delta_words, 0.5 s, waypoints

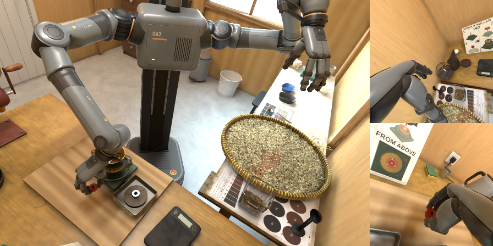R -208 725 415, 1 100 0, -81 1 -58, 18, tips 17 29 123, 25 64 125, 6 64 124, -13 40 59. L 382 276 577, 0 100 0, -19 0 98, 96, tips 17 13 122, 29 -106 123, 6 -107 125, -18 -107 121. Base. Camera 1557, 11 66 74, 99 -16 0

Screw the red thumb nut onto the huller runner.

R right 22 up 82 away 72 ccw 37 close 15t504529489i499484494m500486494r500501498 L away 1 tipaway 0 B500500500
